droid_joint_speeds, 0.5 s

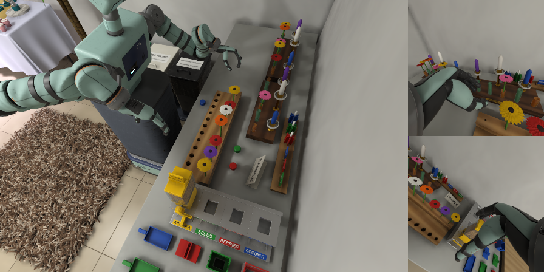R joints 44 126 -12 114 137 -75 51, 429 -366 392, -2 5 -100, 100 -2 -2, 81, tips 13 -10 103, 18 89 104, 3 90 105. L joints 48 24 -16 128 59 -141 144, 539 138 233, 47 -43 -77, -72 -69 -5, 28, tips 13 -19 105, 18 -60 106, 3 -60 105. Torso joints 193. Base. Camera 743 -645 898, -25 48 -84, 93 36 -7

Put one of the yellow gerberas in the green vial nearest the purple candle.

[0.00, 0.00, 0.01, 0.00, 0.00, 0.00, 0.00, 0.00, 0.000, 0.000, 0.000, 0.000, 0.000, 0.000, 0.000, 0.000, 0.000, -0.27, -0.10, -0.49, -0.17, -0.92, 0.65, 0.16, 0.64, 0.000, 0.000, 0.000, 0.000, 0.000, 0.000, 0.000, 0.000, 0.000, -0.001, 0.000, 0.000, 0.000]
